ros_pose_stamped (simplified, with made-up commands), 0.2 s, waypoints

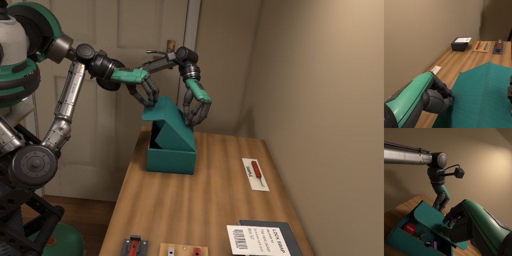R 482 -2 177, 49 3 -87, 87 5 49, 5, tips 15 36 124, 21 57 126, 4 56 125, -13 58 122, -28 58 109. L 608 16 119, -23 -29 -93, -77 64 -1, 0, tips 13 -42 122, 22 -49 125, 4 -50 125, -13 -51 122, -28 -53 110. Base. Camera 567 -893 532, 5 90 -43, 99 0 12
right_pose: {position: {x: 0.4821, y: -0.0024, z: 0.1773}, orientation: {x: 0.665, y: 0.703, z: 0.185, w: 0.173}}
right_gripper: {position: 0.0051}
right_thumb: {thumb_x: 0.0152, thumb_y: 0.0362, thumb_z: 0.1244}
right_index: {index_x: 0.0214, index_y: 0.0569, index_z: 0.1257}
right_middle: {middle_x: 0.0039, middle_y: 0.0559, middle_z: 0.1255}
right_ring: {ring_x: -0.0127, ring_y: 0.0580, ring_z: 0.1217}
right_little: {little_x: -0.0280, little_y: 0.0577, little_z: 0.1092}
left_pose: {position: {x: 0.6076, y: 0.0156, z: 0.1186}, orientation: {x: 0.417, y: -0.890, z: 0.083, w: 0.168}}
left_gripper: {position: 0.0000}
left_thumb: {thumb_x: 0.0134, thumb_y: -0.0420, thumb_z: 0.1224}
left_index: {index_x: 0.0222, index_y: -0.0488, index_z: 0.1251}
left_middle: {middle_x: 0.0036, middle_y: -0.0495, middle_z: 0.1248}
left_ring: {ring_x: -0.0126, ring_y: -0.0509, ring_z: 0.1218}
left_little: {little_x: -0.0277, little_y: -0.0532, little_z: 0.1096}
base: {forward: 0.0000, left: 0.0000, turn_left: 0.000}

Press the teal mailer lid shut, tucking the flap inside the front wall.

right_pose: {position: {x: 0.4915, y: -0.0022, z: 0.1568}, orientation: {x: 0.649, y: 0.687, z: 0.235, w: 0.225}}
right_gripper: {position: 0.0003}
right_thumb: {thumb_x: 0.0152, thumb_y: 0.0402, thumb_z: 0.1244}
right_index: {index_x: 0.0214, index_y: 0.0509, index_z: 0.1257}
right_middle: {middle_x: 0.0039, middle_y: 0.0509, middle_z: 0.1254}
right_ring: {ring_x: -0.0127, ring_y: 0.0531, ring_z: 0.1217}
right_little: {little_x: -0.0279, little_y: 0.0533, little_z: 0.1092}
left_pose: {position: {x: 0.6095, y: 0.0153, z: 0.1133}, orientation: {x: 0.419, y: -0.889, z: 0.083, w: 0.168}}
left_thumb: {thumb_x: 0.0134, thumb_y: -0.0426, thumb_z: 0.1219}
left_index: {index_x: 0.0223, index_y: -0.0507, index_z: 0.1256}
left_middle: {middle_x: 0.0042, middle_y: -0.0477, middle_z: 0.1241}
left_ring: {ring_x: -0.0126, ring_y: -0.0514, ring_z: 0.1217}
base: {forward: 0.0002, left: 0.0000, turn_left: 0.000}
